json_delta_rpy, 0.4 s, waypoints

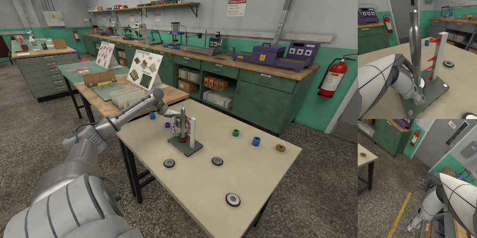R 578 -310 1107, 0 0 -100, 100 0 0, 104, tips 9 -10 133, 25 112 135, 7 113 135, -11 113 131. L 554 544 816, -14 -51 -85, -97 26 0, 19, tips 16 -26 122, 18 -75 124, 7 -48 68, -11 -47 60. Base. Head 49 32. Camera 114 69 1311, 56 64 -53, 75 -66 0

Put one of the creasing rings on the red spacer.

{"right": {"position": {"x": -0.4, "y": -0.3, "z": 0.1}, "rotation": {"roll": 0.1, "pitch": -0.1, "yaw": 0.0}}, "left": {"position": {"x": -0.2, "y": -0.7, "z": -5.8}, "rotation": {"roll": 0.2, "pitch": -0.1, "yaw": 0.0}, "grip": 0.17, "thumb": {"thumb_x": 0.0, "thumb_y": 0.6, "thumb_z": 0.3}, "middle": {"middle_x": 0.0, "middle_y": 0.0, "middle_z": 0.4}, "ring": {"ring_x": 0.0, "ring_y": 0.7, "ring_z": 0.3}}, "base": {"forward": 0.0, "left": -0.1, "turn_left": 0.0}, "head": {"pan": -0.2, "tilt": 0.0}}
